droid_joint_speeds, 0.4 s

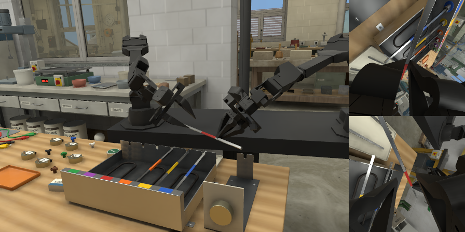R joints 24 25 83 52 71 -29, 447 -131 982, -18 74 -65, -50 50 71, 34. L joints 44 37 67 37 37 -122, 482 -33 955, 22 -71 -66, 50 -50 70, 5. Camera 1230 69 1239, -91 -29 -28, -29 96 -5

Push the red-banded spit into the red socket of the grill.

[0.04, 0.09, -0.05, 0.02, -0.04, -0.10, 0.49, 0.00, 0.00, 0.00, -0.01, 0.00, 0.00, 0.99]
